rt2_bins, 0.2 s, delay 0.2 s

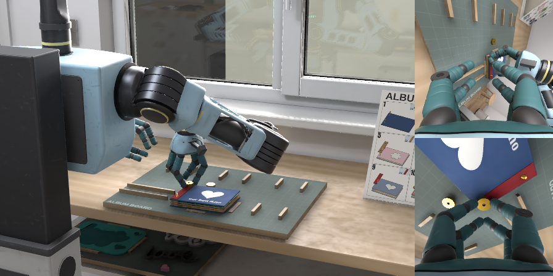R 408 -121 856, 5 6 -100, -82 58 0, 18, tips 18 -17 130, 19 18 131, -19 6 128, -19 -7 128. L 427 12 916, 3 -78 -62, -3 -62 78, 31, tips 19 23 131, 19 -24 131, -19 -24 131, -19 24 131. Base. Camera -1130 -886 1513, 87 40 -30, 41 -91 -1

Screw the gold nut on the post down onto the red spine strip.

0 129 123 128 128 128 46 247 128 128 128 128 128 128 128 128 128 128 128 128 128 128 128 128 128 128 184 128 128 128 128 128 128 128 128 128 128 128 128 128 128 128
